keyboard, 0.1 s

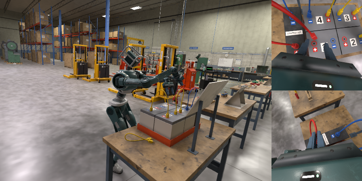R 491 238 1518, 60 69 40, 55 0 -83, 6. L 387 337 1508, 27 77 -58, -92 2 -40, 50. Base. Camera 665, 2 22 98, 100 -7 0

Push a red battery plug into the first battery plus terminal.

R> x6
